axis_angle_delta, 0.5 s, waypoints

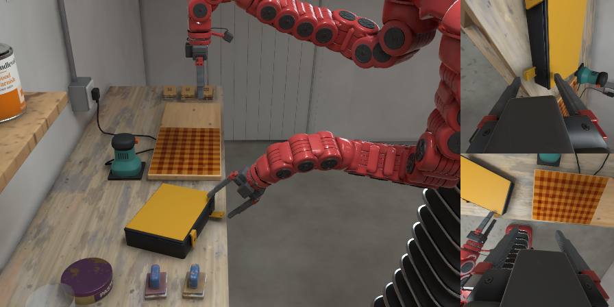R 663 -260 312, 0 0 -100, 0 -100 0, 80. L 605 -28 57, 64 -24 -73, 69 -26 68, 72. Camera 612 982 793, -3 -87 -49, -100 3 1

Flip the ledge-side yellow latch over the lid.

right position: 0.0 0.0 0.0; rotation: -0.88 -0.48 -0.05 0.1
left position: 1.3 -0.4 -1.8; rotation: 0.52 0.66 0.53 0.8; gripper: 6.2
